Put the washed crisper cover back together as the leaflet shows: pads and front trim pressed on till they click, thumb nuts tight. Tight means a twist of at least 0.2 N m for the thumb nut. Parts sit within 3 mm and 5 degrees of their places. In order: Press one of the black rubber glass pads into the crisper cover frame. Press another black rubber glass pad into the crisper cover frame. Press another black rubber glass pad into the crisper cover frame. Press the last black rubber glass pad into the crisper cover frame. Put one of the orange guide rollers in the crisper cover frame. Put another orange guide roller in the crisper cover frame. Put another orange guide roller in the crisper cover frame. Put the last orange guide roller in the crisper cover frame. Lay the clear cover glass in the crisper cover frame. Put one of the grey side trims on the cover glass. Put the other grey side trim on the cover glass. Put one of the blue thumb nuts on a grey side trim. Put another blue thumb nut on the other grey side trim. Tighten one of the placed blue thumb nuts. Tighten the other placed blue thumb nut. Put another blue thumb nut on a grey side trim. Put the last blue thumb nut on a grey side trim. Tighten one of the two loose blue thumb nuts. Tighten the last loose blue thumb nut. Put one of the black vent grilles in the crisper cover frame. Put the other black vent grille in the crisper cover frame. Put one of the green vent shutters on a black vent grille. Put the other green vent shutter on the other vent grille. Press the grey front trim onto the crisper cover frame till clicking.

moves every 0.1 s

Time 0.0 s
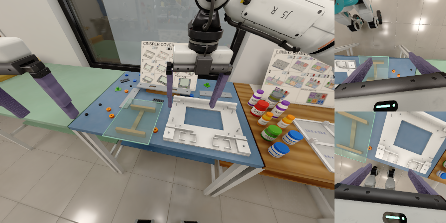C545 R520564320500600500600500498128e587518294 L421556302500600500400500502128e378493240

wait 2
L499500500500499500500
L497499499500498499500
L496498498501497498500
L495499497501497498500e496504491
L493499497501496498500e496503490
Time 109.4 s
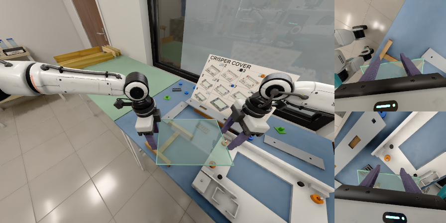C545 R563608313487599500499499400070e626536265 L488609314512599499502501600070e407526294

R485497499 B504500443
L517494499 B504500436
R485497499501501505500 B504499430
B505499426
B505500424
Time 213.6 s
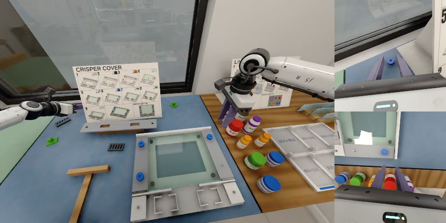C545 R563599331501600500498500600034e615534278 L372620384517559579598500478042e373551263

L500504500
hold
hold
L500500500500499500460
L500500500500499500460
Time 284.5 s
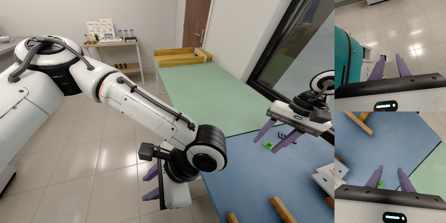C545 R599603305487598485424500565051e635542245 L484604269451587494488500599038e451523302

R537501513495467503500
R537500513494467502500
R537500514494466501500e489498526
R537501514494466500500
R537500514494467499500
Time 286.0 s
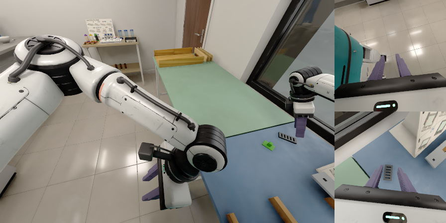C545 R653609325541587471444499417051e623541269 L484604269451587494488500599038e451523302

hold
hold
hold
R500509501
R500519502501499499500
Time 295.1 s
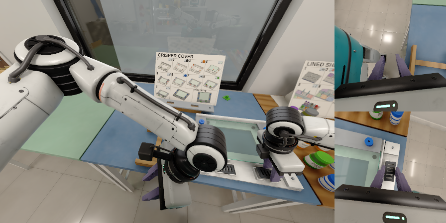C545 R597615283537591483486487402035e633544251 L484604269451587494488500599038e451523302

R500505500
R501504501
R503501502
R503500502
R502501501
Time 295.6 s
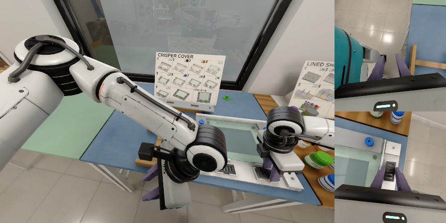C545 R598616283536592483486487402035e633544250 L484604269451587494488500599038e451523302

R501504501
R500506501501500499500
R500506501504500495500
R500506501507500491500
R499506500507500490500
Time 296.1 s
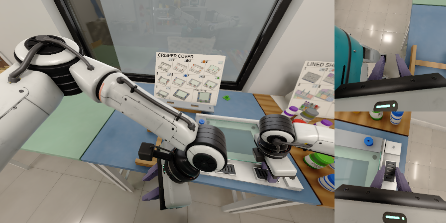C545 R597619283544589488485495401035e632546253 L484604269451587494488500599038e451523302

R499505500506500492500
R499503500504500495500
hold
hold
R500501500500500501515
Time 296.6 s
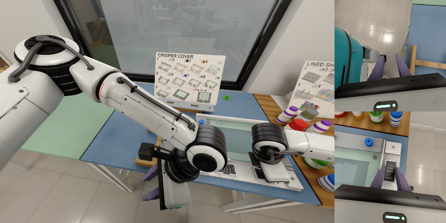C545 R597620283550586493485500401035e630548256 L484604269451587494488500599038e451523302

R500501500500500501503
hold
hold
hold
R500501503500500500500
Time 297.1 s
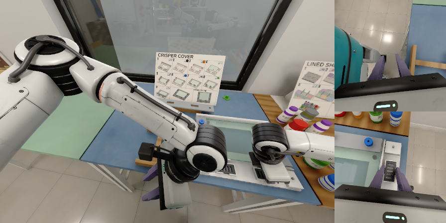C545 R597620283549587492484500401038e630548256 L484604269451587494488500599038e451523301

hold
hold
R500500499
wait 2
R500490500
R501479502
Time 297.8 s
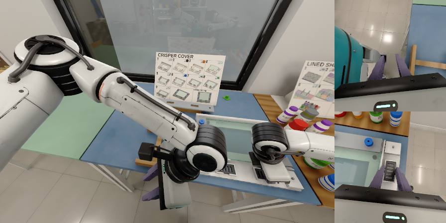C545 R597618283549587492485500401038e630547256 L484604269451587494488500599038e451523301

R502473510500504503500
R503472521501508507500
R505479533502512510500
R507487541504515512500
R508491544505517513500e501492500
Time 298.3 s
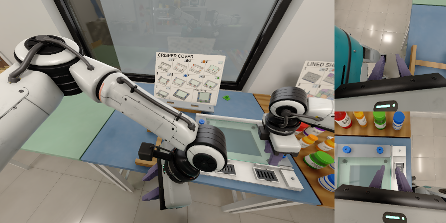C545 R599607294537592488471500404038e632542254 L484604269451587494488500599038e451523302

R508491545506517513500
R508491546507517513500
R507491546508517512500
R507492543509515511500
R507493538509514509500
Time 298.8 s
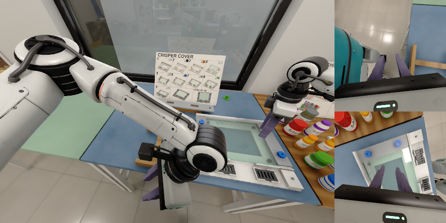C545 R603601321507599493440499420038e630540258 L484604269451587494488500599038e451523301

R505495528507511506500
R503497518504506503500
R501499509503503501500
hold
hold
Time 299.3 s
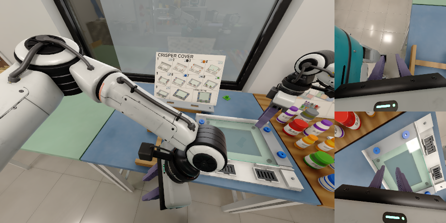C545 R605599330500600500430500428038e629540259 L484604269451587494488500599038e451523302

hold
B501500500
R500500500 B510500500
B525500499
B539500499
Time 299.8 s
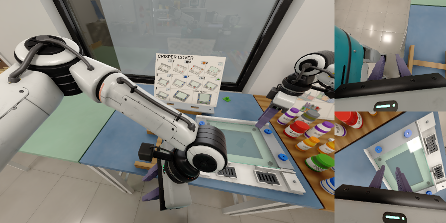C545 R605599330501600501431501428038e629540260 L484604269451587494488499599038e451523303

B546500498
B545500498
B535500499
B518500500
hold
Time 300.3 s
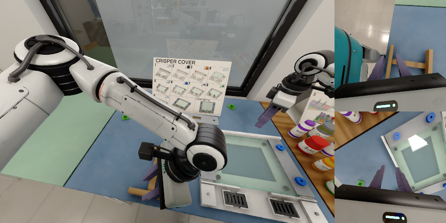C546 R605600330500600500431500428038e629540258 L484604269451587493488501599038e451522300

hold
hold
hold
hold
hold
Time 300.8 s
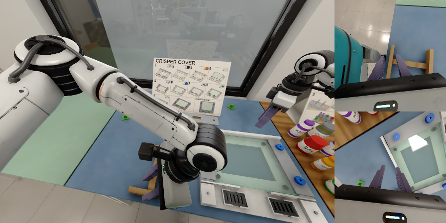C545 R605600330501600500431501428038e629540259 L484604269451587494488500599038e451523301

R500500502500500500491 L499500501
R500501511503501503500 L493500507
R499502523505502505500 L484500515
R499503536508504508500 L475500523
R498505548512505511500 L468500530
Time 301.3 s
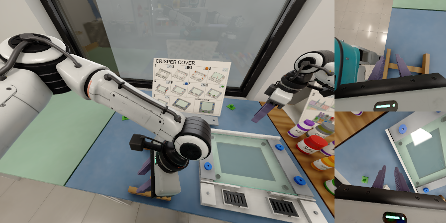C545 R605600340493599507428500430029e627541262 L477604275451587494488500599038e443522302

R498505553514506512500 L466500532
R498505555514506511500 L468500530
R498505555515506511500 L475500523
R498505555515506511500 L484500515
R498506554515506510500 L493500507
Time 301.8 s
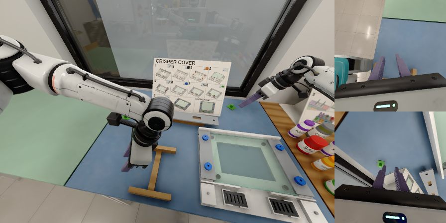C545 R604603369474591533421500439029e620547272 L462604289451587493488500599038e425521301

R499509550514505509500 L498500503
R500512535511504506500
R500514519507503503500
R500509508
R500503503
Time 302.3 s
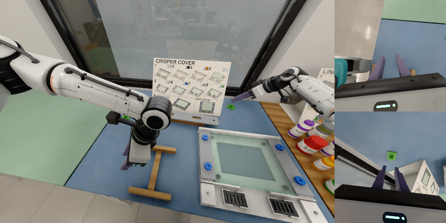C545 R603609385467581548418500443029e613552278 L462604290451587494488500599038e424521300

hold
hold
hold
hold
R500510500500499501500
R500519500
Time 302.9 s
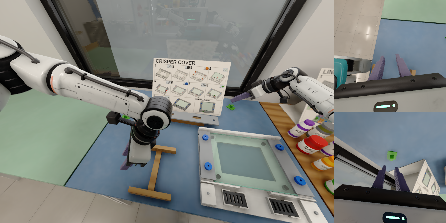C545 R603610385467581549418501443029e613553279 L462604290451587494488500599038e424521301

R500523500 L500500500
R501521500500500501500
R500517500
R500513500
R500506500
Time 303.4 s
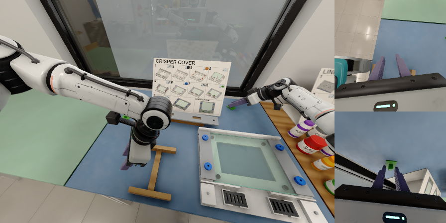C545 R603621385466581548418499443029e610557280 L462604290451587494488500599038e424521300

R500502500
hold
R500500500500500500471
hold
hold
hold
